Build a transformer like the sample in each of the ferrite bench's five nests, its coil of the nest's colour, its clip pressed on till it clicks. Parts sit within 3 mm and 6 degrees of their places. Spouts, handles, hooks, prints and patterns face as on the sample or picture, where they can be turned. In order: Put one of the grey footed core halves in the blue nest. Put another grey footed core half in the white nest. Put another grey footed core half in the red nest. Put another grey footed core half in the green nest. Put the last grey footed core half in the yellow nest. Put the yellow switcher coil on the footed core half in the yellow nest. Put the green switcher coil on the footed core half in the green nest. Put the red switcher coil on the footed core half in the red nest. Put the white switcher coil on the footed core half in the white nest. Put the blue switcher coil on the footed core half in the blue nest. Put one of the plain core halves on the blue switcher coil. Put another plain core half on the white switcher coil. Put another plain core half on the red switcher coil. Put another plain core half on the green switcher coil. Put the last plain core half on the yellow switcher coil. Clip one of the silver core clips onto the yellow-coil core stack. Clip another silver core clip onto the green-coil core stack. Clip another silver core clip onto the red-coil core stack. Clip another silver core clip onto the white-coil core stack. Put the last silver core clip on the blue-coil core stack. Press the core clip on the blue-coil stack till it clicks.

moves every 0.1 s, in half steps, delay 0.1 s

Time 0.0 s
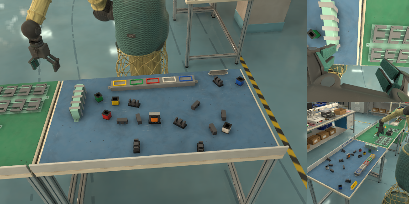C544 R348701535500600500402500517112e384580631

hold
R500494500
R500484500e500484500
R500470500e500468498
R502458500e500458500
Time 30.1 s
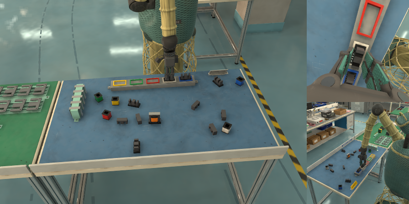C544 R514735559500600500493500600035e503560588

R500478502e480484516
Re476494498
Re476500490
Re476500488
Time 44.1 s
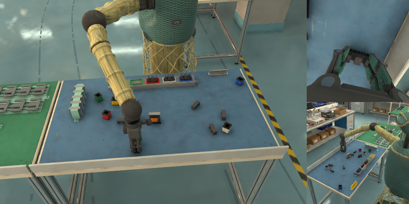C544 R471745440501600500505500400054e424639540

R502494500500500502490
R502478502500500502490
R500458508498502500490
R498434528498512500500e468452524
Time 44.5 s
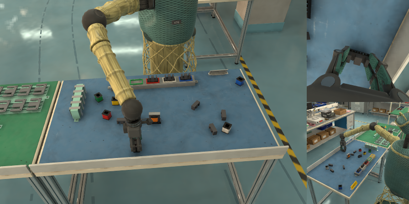C544 R471741441500600500505500400054e423635541

R498422552500522500500
R498430570502530498500
R496450584502536498500
R494468592502538500500e450444546
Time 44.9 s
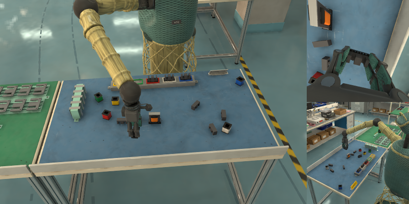C544 R470726457500600499479499402054e413621550

R494478596502538500500e452452546
R496486596502538500500e454458546
R496492598502540500500
R496496598502540500500
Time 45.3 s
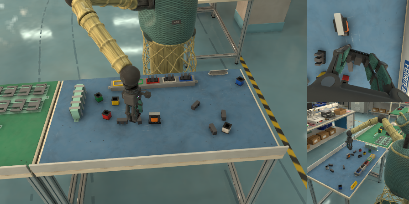C544 R469723476500600499455499411054e402610560

R494498598502538500500e466464544
R494500598502538500500e466470544
R494502598502538500500e468470544
R496500598502538500500e474468542
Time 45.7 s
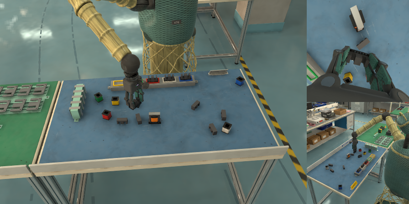C544 R467724497500600499431499427054e395603570

R496498598502538500500e476468542
R496498598502538500500e478468544
R496500598502538500500e478470544
R494500598502538500500e482470542
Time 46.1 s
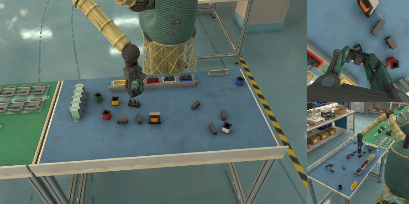C544 R466724519500600499413500450054e390596580

R496500596502538500500e484470542
R496500596502538500500e488470542
R496502598502538500500e490472540
R494510600500536500500e492474536
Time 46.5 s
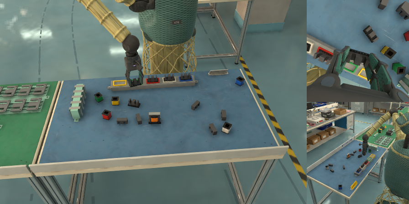C544 R465724543500600499402500481054e387589590

R496520596500530500500e496482524
R498528568502518500500
R498532536502508500500
R500522514
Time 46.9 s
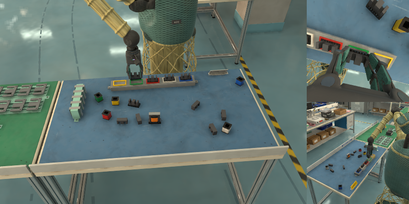C544 R464730555500600500400500493054e387587592

hold
hold
hold
hold
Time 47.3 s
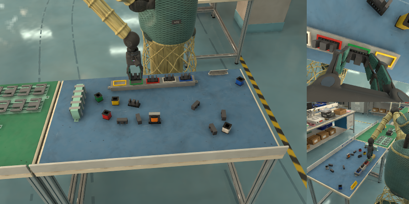C544 R464731556500600500400500493054e387587591

hold
R500500500
R500500498
hold
hold
